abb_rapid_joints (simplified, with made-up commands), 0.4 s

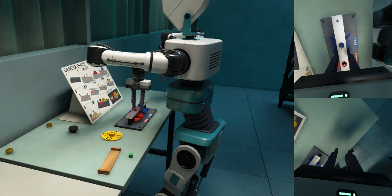R joints 112 60 -98 137 -74 90 -59, 299 -212 167, 0 0 -100, -70 -71 0, 42. L joints 95 31 -105 129 86 -78 22, 304 94 57, 0 0 -100, -97 -24 0, 35. Torso joints 384. Base. Camera -387 1173 541, 48 -82 -31, -86 -52 3
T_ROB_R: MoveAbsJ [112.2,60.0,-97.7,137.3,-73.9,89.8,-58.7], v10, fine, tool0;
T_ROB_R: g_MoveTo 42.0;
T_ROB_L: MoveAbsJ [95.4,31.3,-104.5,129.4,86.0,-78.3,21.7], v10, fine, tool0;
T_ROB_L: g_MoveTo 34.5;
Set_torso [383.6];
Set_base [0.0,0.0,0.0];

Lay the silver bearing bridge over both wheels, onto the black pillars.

T_ROB_L: MoveAbsJ [95.4,31.1,-104.5,129.2,86.2,-78.5,21.7], v10, fine, tool0;
T_ROB_L: g_MoveTo 49.5;
